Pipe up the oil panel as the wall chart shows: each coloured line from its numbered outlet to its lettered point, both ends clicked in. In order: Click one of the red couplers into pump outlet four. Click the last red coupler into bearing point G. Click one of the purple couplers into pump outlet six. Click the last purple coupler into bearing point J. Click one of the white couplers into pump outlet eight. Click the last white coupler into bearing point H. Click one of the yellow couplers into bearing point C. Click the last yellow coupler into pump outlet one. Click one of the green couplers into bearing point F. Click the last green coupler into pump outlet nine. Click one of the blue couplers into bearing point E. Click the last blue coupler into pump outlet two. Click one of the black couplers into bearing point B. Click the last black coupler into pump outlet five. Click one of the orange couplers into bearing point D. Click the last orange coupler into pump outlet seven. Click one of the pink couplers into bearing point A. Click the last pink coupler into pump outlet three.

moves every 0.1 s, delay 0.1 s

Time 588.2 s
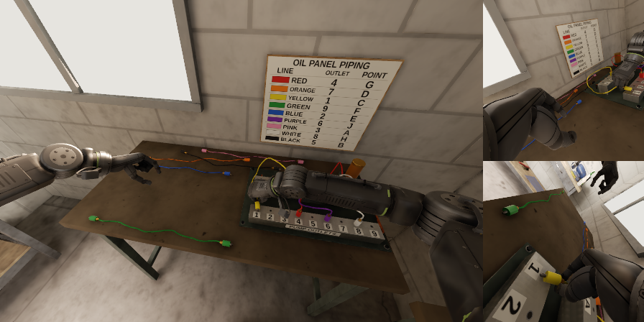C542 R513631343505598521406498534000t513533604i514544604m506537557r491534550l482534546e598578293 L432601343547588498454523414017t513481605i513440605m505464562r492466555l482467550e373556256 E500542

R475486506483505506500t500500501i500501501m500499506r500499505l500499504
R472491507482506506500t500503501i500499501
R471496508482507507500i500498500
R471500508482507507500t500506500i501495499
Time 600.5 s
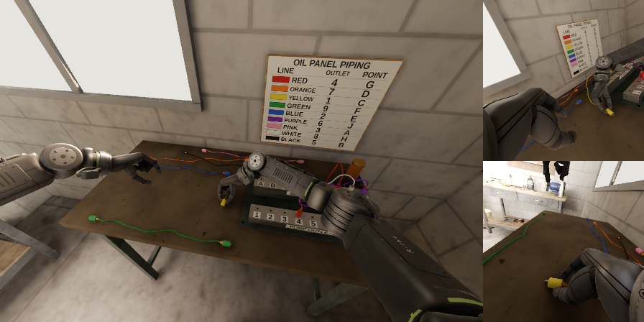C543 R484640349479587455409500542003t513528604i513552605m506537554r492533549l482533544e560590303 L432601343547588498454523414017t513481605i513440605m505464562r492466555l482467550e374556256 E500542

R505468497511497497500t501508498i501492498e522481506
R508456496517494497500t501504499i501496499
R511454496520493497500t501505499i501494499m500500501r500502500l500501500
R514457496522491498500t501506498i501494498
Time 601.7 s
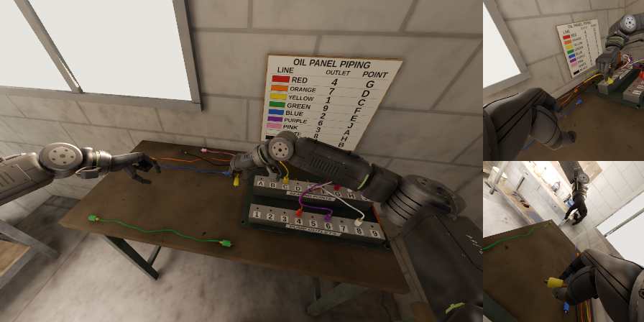C543 R497610349483597515403481515004t513527604i513552605m506537553r491536547l482535543e588576300 L432600343547588498454523414017t513481605i513440605m505464562r492466555l482467550e374556256 E500542

R523491484522503497500r500499502
R522498480521506494500t500506498i500494498
R520504477519509491500t500507498i500493498
R517510476518511489500i501492498m500500499r500501499
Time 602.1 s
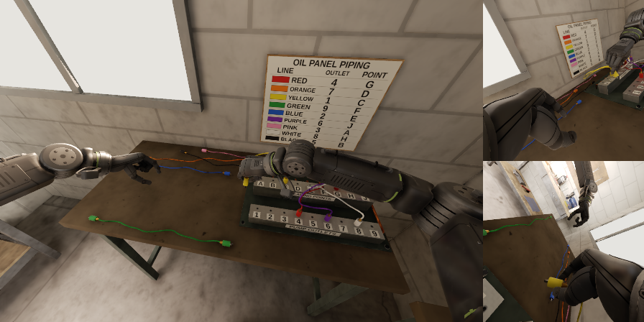C542 R506608344491590543402483514004t513527604i513552605m505537556r491535550l482534545e600574292 L432601343547588498454523414017t513481605i513440605m505464562r492466555l482467550e373556256 E500542

R515515476517512488500t501508498l500501499
R514522478517511488500t501509498i501491498m500500498r500501498
R512527480518510488500i501491497l500501499
R510529485516507490500l500500499
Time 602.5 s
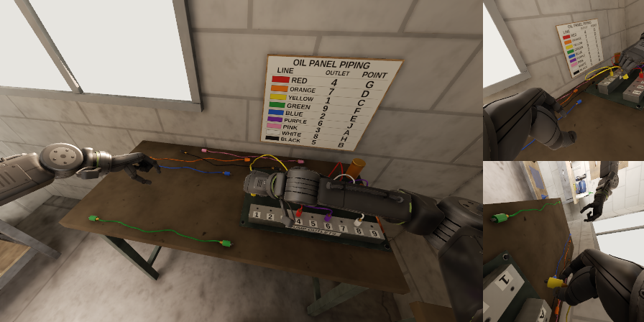C542 R511614337509580559403493524004t513528604i513552605m505537554r491536548l482535544e602581288 L432601343547588498454523414017t513481605i513440605m505464562r492466555l482467550e373556256 E500542

R506528489514505492500
R504523493511502495500
R502518496508501496500
R501511497505500498500
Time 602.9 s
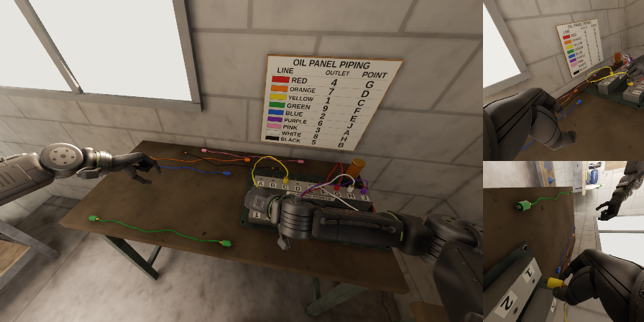C542 R513622335517570569404496527004t513527605i513551605m505537554r491536548l482535543e601589285 L432601343547588498454523414017t513481605i513440605m505464562r492466555l482467550e373556256 E500542

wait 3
Rm500501499r500500499l500501499
hold
hold
R502504501501500499500t501512496i502490496
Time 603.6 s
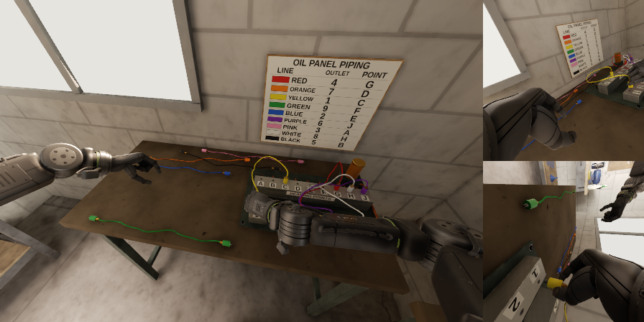C542 R513623334518568571404496527005t513527605i513551605m505538553r491536547l481535543e601590284 L432601343547588498454523414017t513481605i513440605m505464562r492466555l482467550e373556256 E500542

R503508502502500498500
R503510503
R502509502i501489496
R501507501
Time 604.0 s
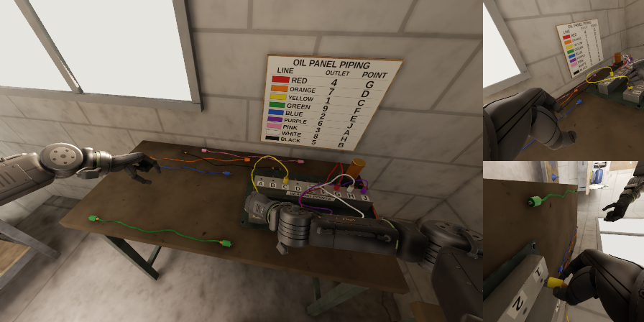C542 R513626336519567572404498527004t513528604i513552605m505538553r491536547l481536542e601591283 L432601343547588498454523414017t513481605i513440605m505464562r492466555l482467550e373556256 E500542

R501504499499500500500
R501502500492500502500
R502500501485500504500
R502499502480499506500
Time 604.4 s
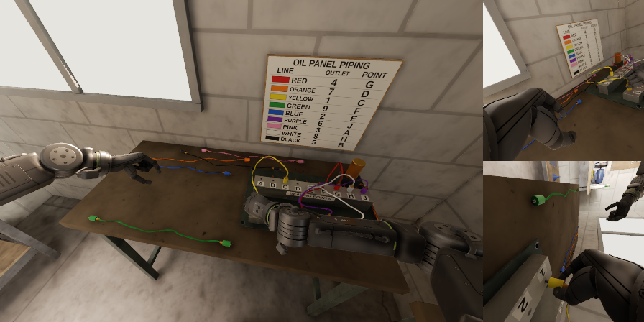C542 R513627336519569570404498527004t512528604i513552605m505538553r491536547l481536542e601591284 L432601343547588499454523414017t513481605i513440605m505464562r492466555l482467550e373556256 E500542

R502498502478499507500
R502498501477500507500
R502498501477500507500t504511497e501479510
R502499501476500507500
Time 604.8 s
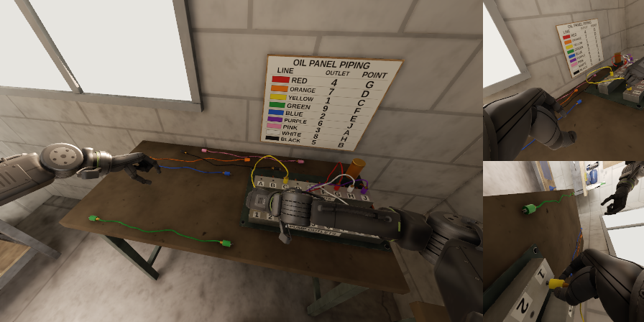C542 R513627336512586549404498527004t511529604i513552605m505538553r491536547l481536542e602584287 L432601343547588498454523414017t513481605i513440605m505464562r492466555l482467550e373556256 E500542

R501499502478499507500
R501499501484500505500
Rt502511496i502489497
hold
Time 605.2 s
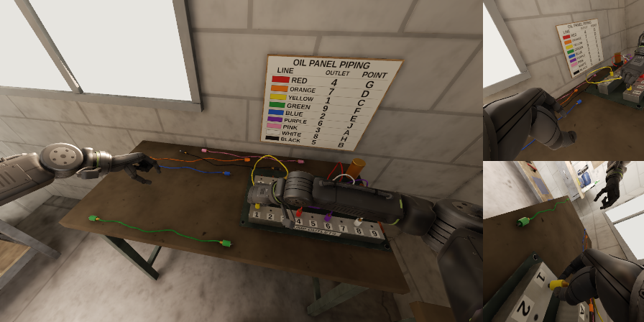C542 R514627336506596529404498528004t512528604i513551605m505538553r491536547l481536542e602579289 L432601343547588498454523414017t513481605i513440605m505464562r492466555l482467550e373556256 E500542

hold
hold
hold
Rt502507498i501492498
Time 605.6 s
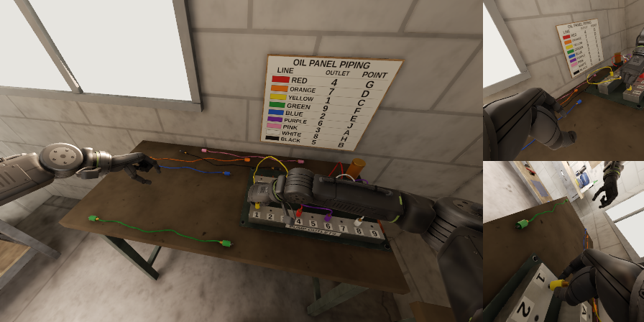C542 R514627336506596527404498528003t511529604i513552605m505538553r491536547l481536542e602579289 L432601343547588498454523414017t513481605i513440605m505464562r492466555l482467550e373556256 E500542

Rt502509498i501491497
Rt502510497i501490496
Rt503511497i502488496
hold
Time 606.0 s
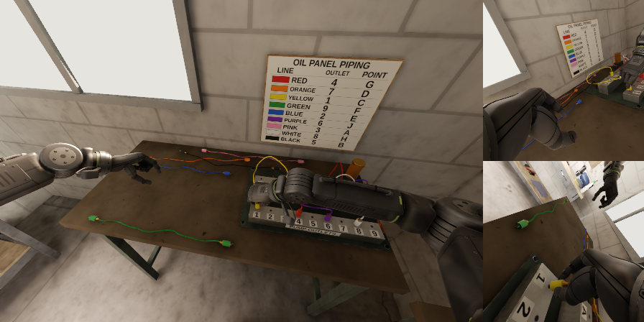C542 R513627336506596527404498528004t511528604i513552605m505538553r491536547l481536542e602579289 L432601343547588498454523414017t513481605i513440605m505464562r492466555l482467550e373556256 E500542

Rt502508498i501492498
Rt503514495i502486495m500500501r500500501l501499501
R502500498500500502500t504522491i504479491
Rt505525489i505475489
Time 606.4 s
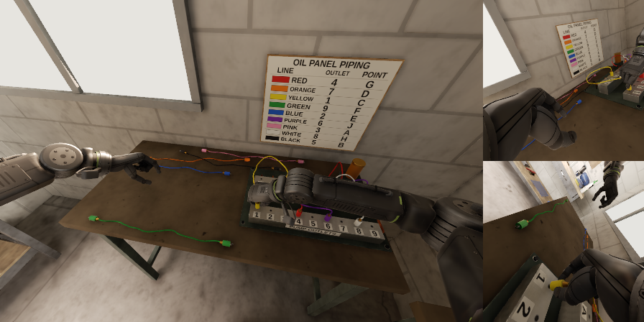C542 R513627336506596528404498528003t511529604i513552605m505538553r491536547l482535543e602579289 L432601343547588498454523414017t513481605i513440605m505464562r492466555l482467550e373556256 E500542

R502502498t504525489
R502504498m500500499r500501499
R502506498i505475488l500501499
R503507498t505525489
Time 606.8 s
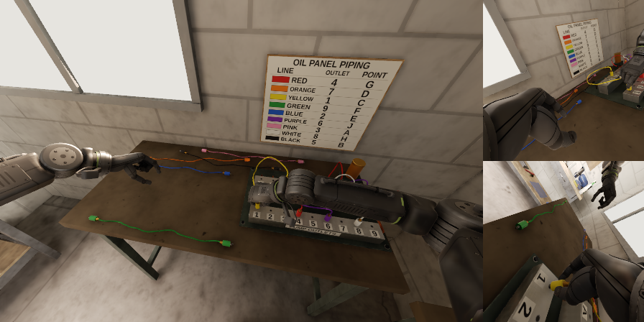C542 R514628336504596528404496528002t510530604i513551605m505538553r492536547l482535543e603580288 L432601343547588499454523414017t513481605i513440605m505464562r492466555l482467550e373556256 E500542

R503508499500500500500
R504509499
hold
hold
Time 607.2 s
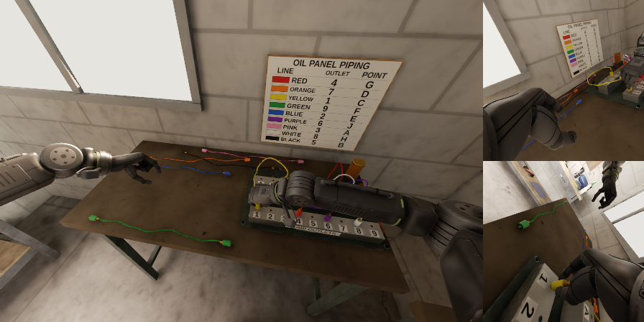C542 R514629336503596528404495527002t509530604i513551605m505538552r492537547l482536542e603580288 L432601343547588499454523414017t513481605i513440605m505464562r492466555l482467550e374556257 E500542

hold
R504508500t507528486i506471485
R504511499t508531484i507468483
R505513499t508531483i507468482
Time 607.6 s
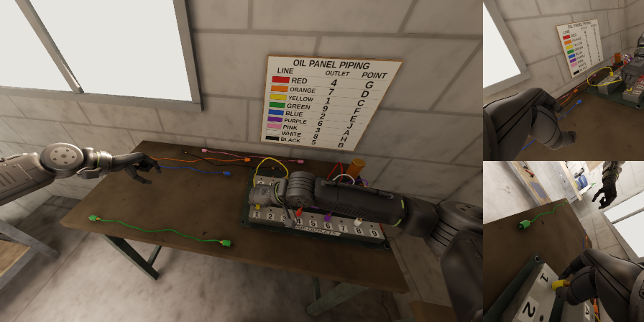C542 R514629336503596528404495527001t508531603i513551605m505538552r492537547l482536542e603580288 L432601343547588499454523414017t513481605i513440605m505464562r492466555l482467550e374556257 E500542

R506514499t509531483
R506513500
R506512502
hold
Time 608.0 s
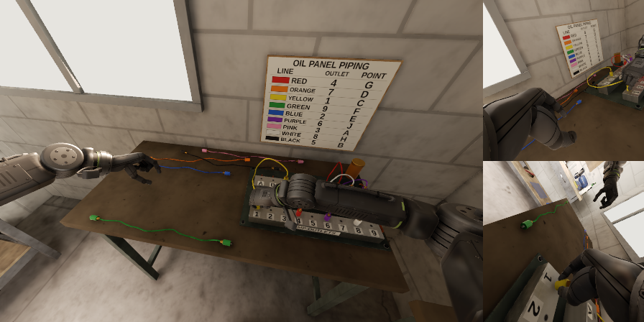C542 R515630335503596528404495527000t506533602i514551605m505538552r492537547l482536542e604581288 L432601344547588499454523414017t513481605i513440605m505464562r492466555l482467550e374556258 E500542

R505511503
hold
hold
hold
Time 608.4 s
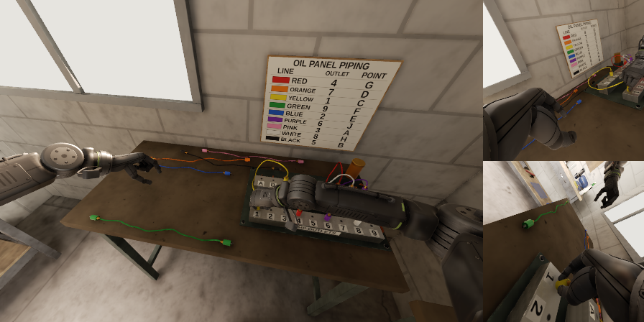C542 R515631335503596528404495527000t508533602i514551605m505538552r492537547l482536542e604581287 L432601344547588499454523414017t513481605i513440605m505464562r492466555l482467550e374556258 E500542

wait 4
R503503501
R501500500
R500498500
R499497500
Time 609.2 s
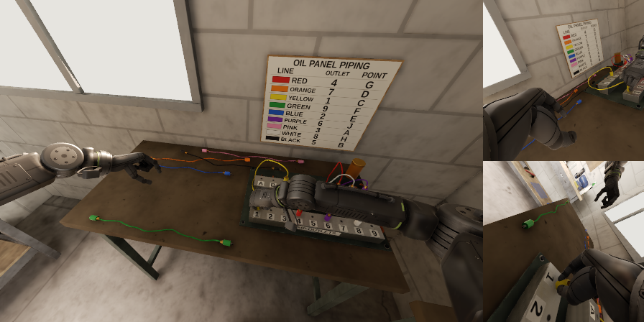C542 R515631334503596527404495527000t508533602i514551605m505538552r492537547l482536542e604581287 L432601344547588498454523414017t513481605i513440605m505464562r492466555l482467550e374556257 E500542

R500497500
hold
R503499501t501519489i506472483
Rt497490505i499504501m500499510r500497509l501497508
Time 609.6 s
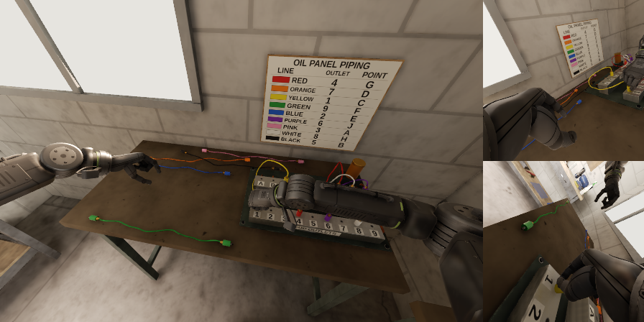C542 R514630334504596527404496527000t516542599i514547604m505538552r492537547l482536542e603581287 L432601343547588499454523414017t513481605i513440605m505464562r492466555l482467550e374556257 E500542

R503499501501500500500t497493505
hold
Rt498500502
Rt498502500i500499500
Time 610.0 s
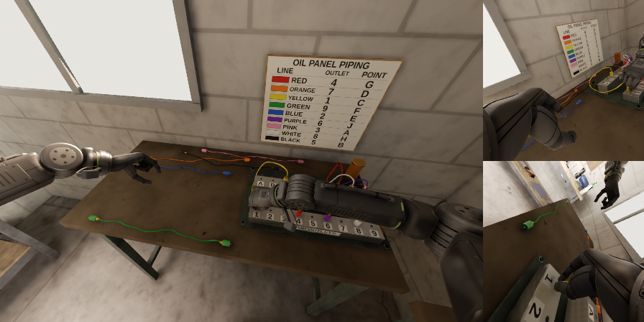C542 R514630334503596528404496527000t514536604i513550605m505537562r492534555l482532550e603581287 L432601343547588499454523414017t513481605i513440605m505464562r492466555l482467550e373556257 E500542

Rt500514494i502485495m500500499r500500499l500501499
Rt502526485i505473487m500500497r500500497l500500498
Rt502523487i505476488m500500498r500500498 L506504497499500501500
Rt498506496i502489495r500501500 L516513491496500502500
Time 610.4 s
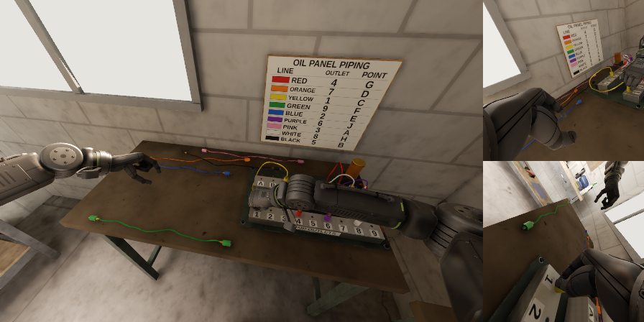C542 R514630334503596528404496527000t516542602i514547605m505537560r492534553l482533549e603581287 L432601343547588498454523414017t513481605i513440605m505464562r492466555l482467550e374556257 E500542

R502494500t497485502i500505500m500500502r500500502l500500501 L529524484493501504500
R503485499500501500500t496478503i499512501 L541534476492502507500
R504470497499502500500t497481502i499512501r500500502 L549540469492502507500
R507455495497504501500t498488501i499510501 L554541463492499503500
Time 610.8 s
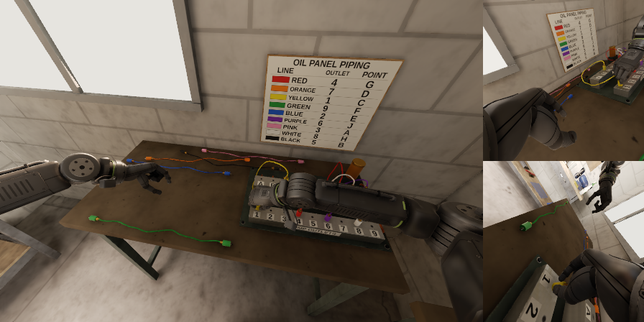C542 R514627334504596528404496528007t514526604i513555605m505537562r492534555l482533549e603580287 L441609338542590491452514414017t513481605i513440605m505464562r492466555l482467550e374556259 E500542

R516445494495507501500i500503500 L554538459490493496500
R529442494492511502500t500498500 L554533455489487489500
R544448496489516504500 L553529455489484484500
R560462499487520506500e534473465 L549527459490483482500
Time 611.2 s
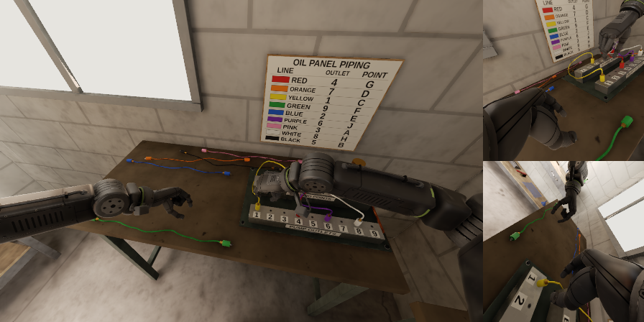C542 R522608332504598519408496539017t513519605i513560605m505537562r492534555l482533550e610570284 L461623322550586485462505408017t513481605i513440605m505464562r492466555l482467550e376559264 E500542

R572478502485523507500 L543523467491484483500
R580492505484524509500 L533520477493487486500
R583499506485525510500 L524516485495490490500
R584501506486525510500 L517514491496493493500
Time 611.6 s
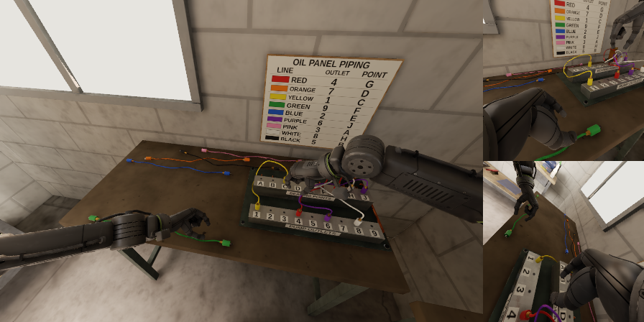C542 R546603333497600502422497562017t513519605i513560605m505537562r492534556l482533550e621564268 L474630313565575486478502403017t513481605i513440605m505464562r492466555l482467550e378573264 E500542

R583499505487524510500 L512511495497495496500
R583495504488523510500
R582492504489522510500
R582489503490521511500
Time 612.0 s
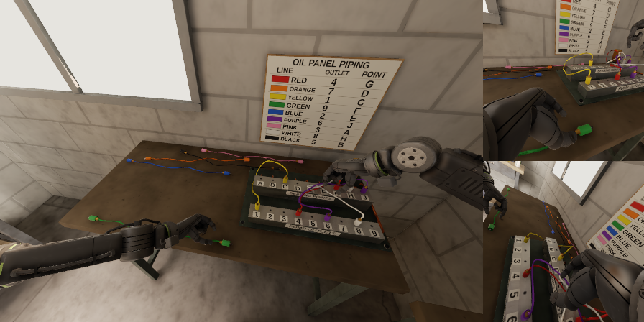C542 R574602334484598490442499582017t513519605i513560605m505537562r492534556l482533550e627561253 L477633312568572487482500402017t513481605i513440605m505464562r492466555l482467550e379577264 E500542

R582487503491521511500
R582486502491521511500
R581488502492522512500
R579491501492523513500
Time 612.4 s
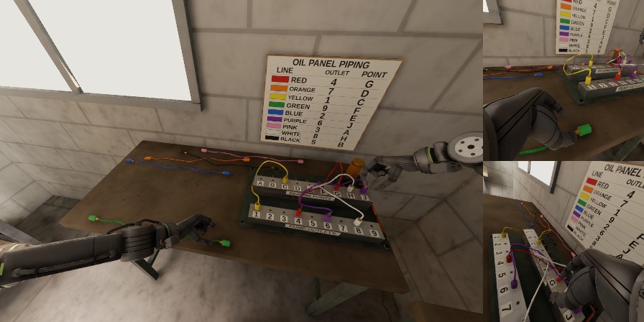C542 R601598336467593485464502593017t513519605i513560605m505537562r492534556l482533550e628558247 L477633313568572487482500402017t513481605i513440605m505464562r492466555l482467550e379577264 E500542

R572498501493523514500
R557507500494523513500
R539513500496519511500
R521512499498513507500
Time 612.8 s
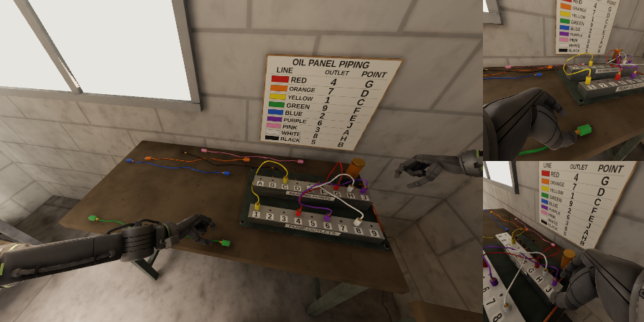C542 R620598336451586489486504599017t513519605i513560605m505537562r492534556l482533550e628558246 L477633313568572487482500402017t513481605i513440605m505464562r492466555l482467550e379577264 E500542

R508506499499506503500
hold
R499500499
hold
hold
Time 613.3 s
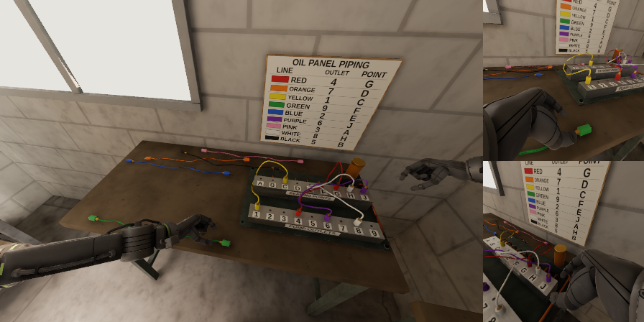C542 R623600336446584492493505600017t513519605i513560605m505537562r492534556l482533550e628559246 L477633313568572487482500402017t513481605i513440605m505464562r492466555l482467550e379577264 E500542

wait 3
R498499499
R497499499 L498500499
L497500499
hold
hold
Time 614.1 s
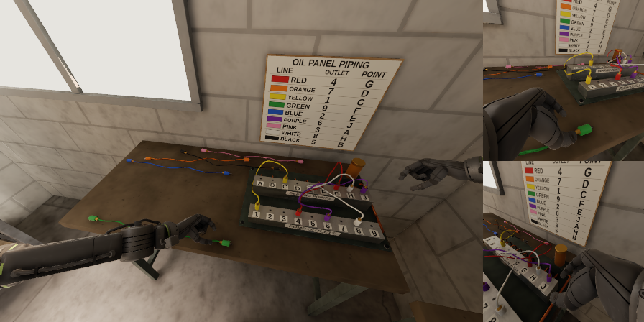C542 R623600336446584492493505600017t513519605i513560605m505537562r492534556l482533550e628559246 L476633312568572487482500402017t513481605i513440605m505464562r492466555l482467550e378577264 E500542

hold
L501501498t500499500
L508507497
L516515495t500494499i500505499r500500499l500500499
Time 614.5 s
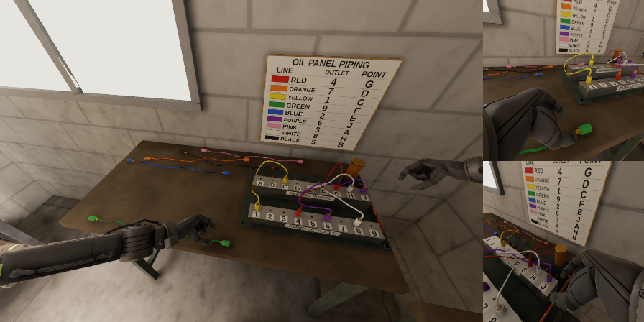C542 R623600336446584492493505600017t513519605i513560605m505537562r492534556l482533550e628559246 L477634312568572487482500402016t513480605i513440605m505464562r492466555l482467550e379578264 E500542

L520520494501500500500t500498500i500502500r500500501l501500500
R499499499 L519520495t500498500r500500501
L513519496t501495499i501505499m500500499r500500499l500500499
L508515497t500501500i500500501m500500501r500500499l500500501
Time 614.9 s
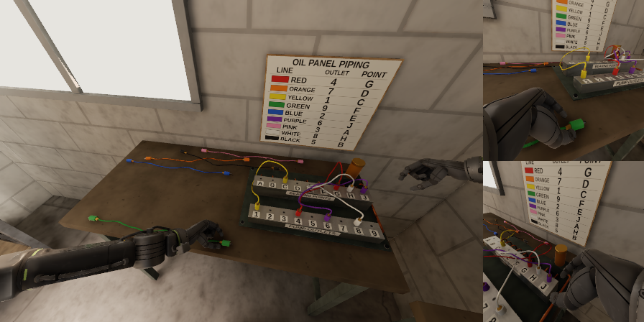C542 R623600336446584492493505600017t513519605i513560605m505537562r492534556l482533550e628559246 L483640311568572488482500402011t513477604i513443605m505464562r492466555l482467550e383586266 E500542

L504510497t500497499i500504499m500499500l500500499
Lt499502501i499500501m500500501r500500501l500500501
R499499499 Lt499498500i500503499
L500504499t500494499i501507498m500500498r500500499l500500499
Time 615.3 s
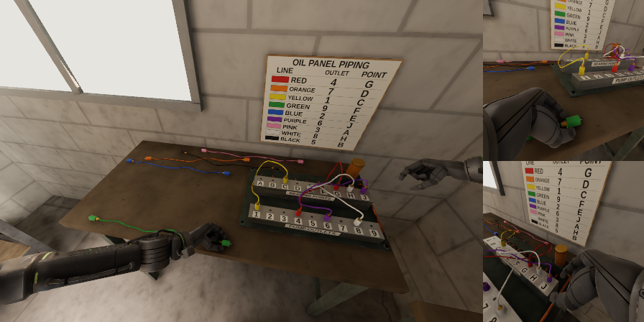C542 R623600336446584492493505600017t513519605i513560605m505537562r492534556l482533550e628559246 L484642311568572488482501402009t514475604i513444605m505464562r492466555l482467550e384588266 E500542

Lt500492498i501510497m500500497r500500497l501500498
Lt499494498i501507498
Lt498493498i500508498m500500497r500500498l501500498
Lt498492498r500500498l500500498
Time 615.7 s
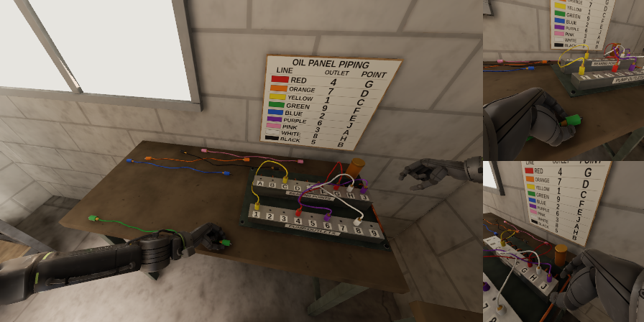C542 R623600336446584492493505600017t513519605i513560605m505537562r492534556l482533550e628559246 L484642311569572488482501402005t515472603i514448604m505463558r492466552l483467548e384588266 E500542

Lm500500497r500500498l500500498
Li501508498r500500498l500500498
Lm500500497r500500498
hold
Li501509498m500500498r500499498l500499498
hold
R497499500 L500500499m500499498r500499498
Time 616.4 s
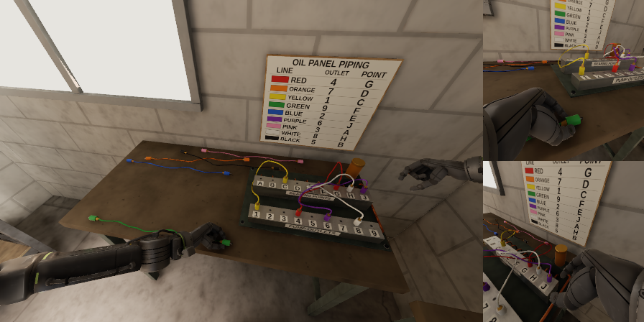C542 R623600336446584492493505600017t513519605i513560605m505537562r492534556l482533550e628559246 L484642311569572488482501402004t515472604i514448604m505463554r492466549l482466544e384588266 E500542

R486498504499499500500 L504488501500502503500
R473498509498498500500 L508473504501504506500t498493498i500507498r500499499l500499499
R459497514 L513456509501507511500t500495499i500505499e506468534
R449496516 L515447512501508515500i500504499m500500501l500499500e511459543
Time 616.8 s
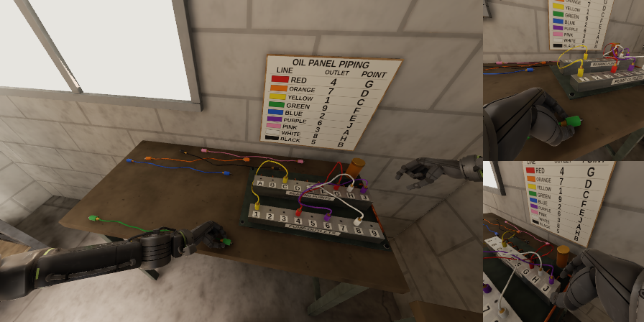C542 R619600338446584490492506599017t513519605i513560605m505537562r492534556l482533550e628559247 L485639312566574487480501402005t513472604i514448605m505462553r492465548l482466543e384586269 E500542

R443493516499498500500 L516444515501509518500t501494498i501506498e517453548
R440492514498497501500e497502518 L516445516501510520500t501493498i501508498
R440490510496496503500e496500520 L518447517502511520500t501492498r499499500
R440489507496495505500 L521448517503512519500
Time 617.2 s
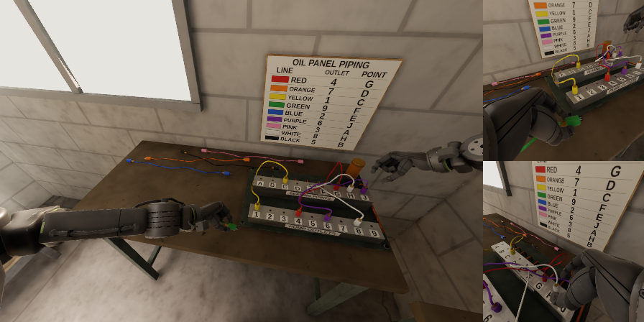C542 R602599343447584487490509599017t513519605i513560605m505537562r492534556l482533550e627560251 L490622316550585483471497404005t514472604i513448605m505462553r492465547l482465543e389572283 E500542

R441490504495494507500 L525450516506513516500t500493498m500500499
R444495502494494508500 L530452514509514513500t500496499i501506498m500499500
R455506500494494507500 L533458511512515508500t500498500i501504499m500500502r500501501l500501501
R468515499495496505500 L533467508514516503500m500501503r500501502l501501502
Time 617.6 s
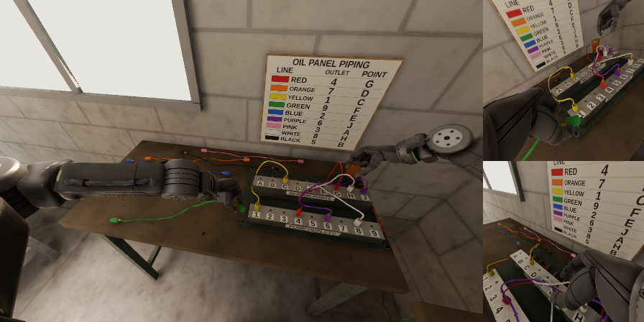C542 R580596345442578478482514597017t513519605i513560605m505537562r492534556l482533550e625561259 L499604323528595483457497410005t514472604i513448605m505462553r491464547l482465543e403555298 E500542

R483515499 L528485506514515501500t500497499i500503499m500501503r500501502
R492508499499499501500 L521502503512513501500t500495499i500504499r500500502
L512508501508508501500
hold
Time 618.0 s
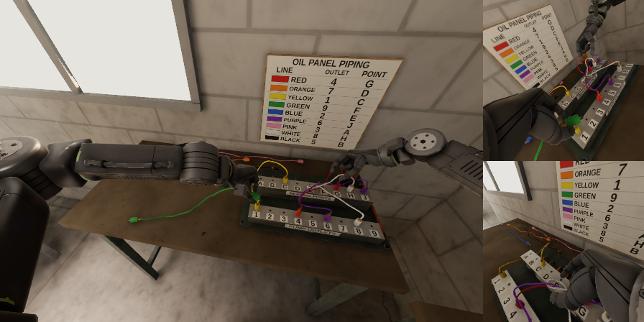C543 R574600345440575474479517596017t513519605i513560605m505537562r492534556l482533550e624563261 L508599325523597493442508419005t514473604i513448605m506463556r491465550l482466545e409554302 E500542

hold
L499501499
hold
hold
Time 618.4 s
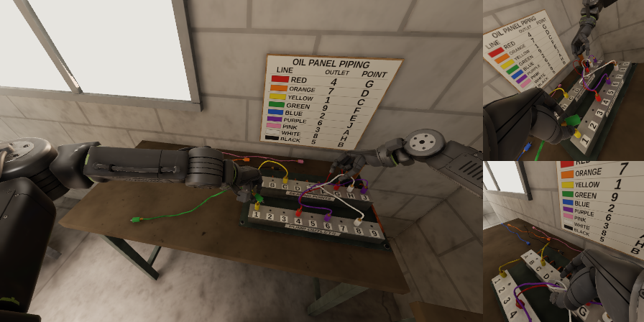C542 R574600345440575474479517596017t513519605i513560605m505537562r492534556l482533550e624563261 L509601325523597495440510420005t514472605i513447605m506463556r491465550l482466545e410555302 E500542

B501500496
B503499484
B507498466
B510497451
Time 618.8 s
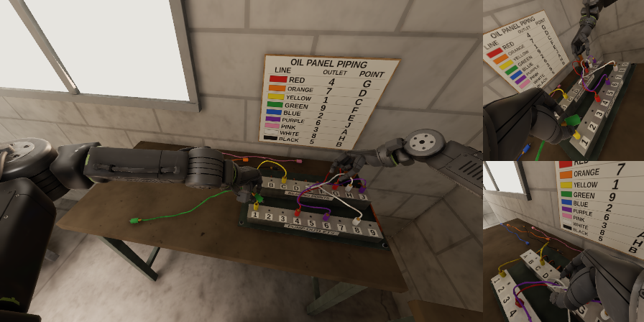C542 R574600345440576474479517596017t513519605i513560605m505537562r492534556l482533550e624563261 L509601326523597495441510420005t514472605i513447605m506463556r491465550l482466545e410555302 E500542

B512496440
B513496435
B513496434
B511496440
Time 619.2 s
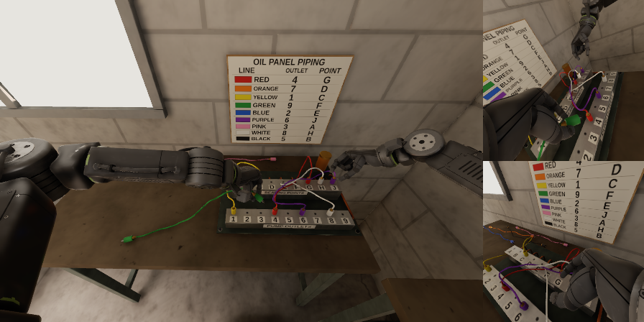C543 R574600345440575473479517596017t513519605i513560605m505537562r492534556l482533550e625563258 L509601325523597495441509420005t514472605i513447605m506463556r491465550l482466545e412555304 E500542

B509497450
B507498465
B504499482
R497499499 L498499499500500500500
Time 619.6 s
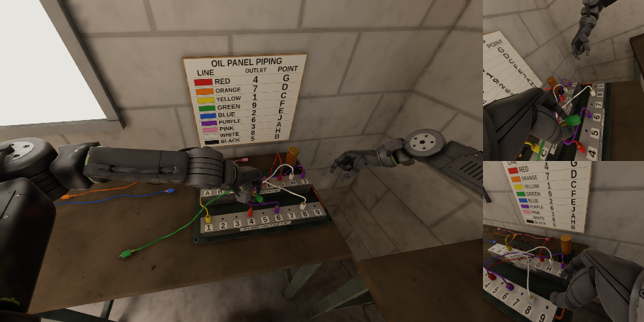C543 R574600345440575474479517596017t513519605i513560605m505537562r492534556l482533550e623563261 L509601325523597495441509420005t514472605i513447605m506463556r491465550l482466545e409555302 E500542

hold
hold
hold
hold
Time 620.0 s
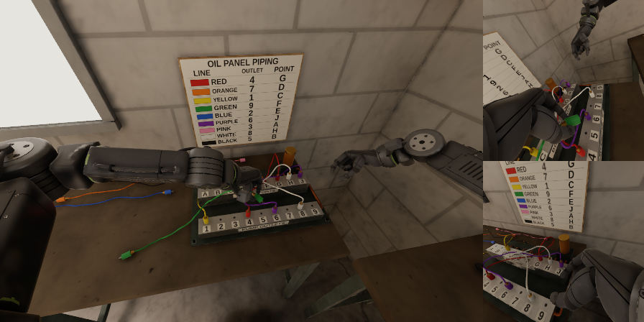C542 R574600345440576474479517596017t513519605i513560605m505537562r492534556l482533550e624563261 L509600325523597495441509420005t514472605i513447605m506463556r491465550l482466545e410555302 E500542

hold
hold
L495501507506505503500
L491502516511510505500
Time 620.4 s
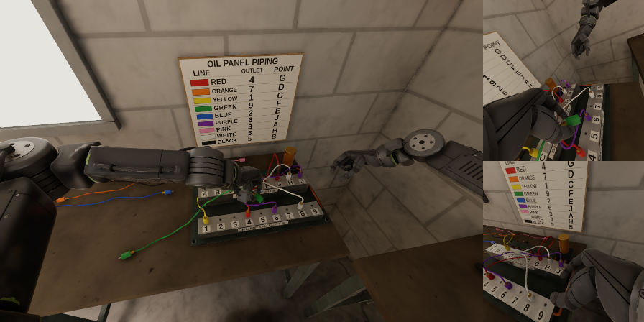C543 R574600345440575473479517596017t513519605i513560605m505537562r492534556l482533550e624563261 L509601326522597495440509420005t514472605i513447605m506463556r491465550l482466545e410555302 E500542

L487504525516514506500
L484504529517516505500
L482505532518516503500
L480506534518517502500t501495498i501507498
